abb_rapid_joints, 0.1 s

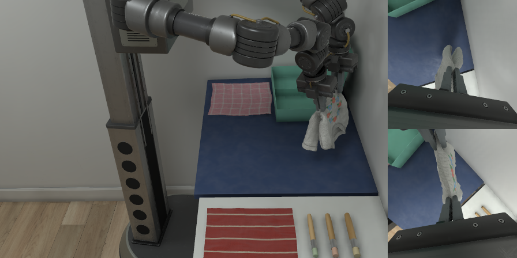R joints 85 24 -102 87 -60 -8 85, 595 -139 267, 18 20 -96, 91 -41 8, 4. L joints 88 -17 -126 34 -59 28 -144, 646 -25 268, 6 -10 -99, 91 -40 9, 6. Torso joints 935. Base. Camera 556 -1422 1093, -23 78 -57, 97 22 -9
T_ROB_R: MoveAbsJ [84.6,24.2,-101.7,86.9,-60.4,-7.9,84.8], vmax, fine, tool0;
T_ROB_R: g_MoveTo 3.8;
T_ROB_L: MoveAbsJ [87.9,-16.7,-126.0,33.6,-59.3,28.0,-143.9], vmax, fine, tool0;
T_ROB_L: g_MoveTo 6.3;
Set_torso [935.4];
Set_base [0.0,0.0,0.0];

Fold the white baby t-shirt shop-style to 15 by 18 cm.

T_ROB_R: MoveAbsJ [84.7,24.0,-101.6,86.6,-60.5,-7.8,84.8], vmax, fine, tool0;
T_ROB_R: g_MoveTo 0.0;
T_ROB_L: MoveAbsJ [88.0,-16.5,-125.9,33.8,-59.2,27.9,-144.0], vmax, fine, tool0;
T_ROB_L: g_MoveTo 4.9;
Set_base [0.0,0.0,-0.1];
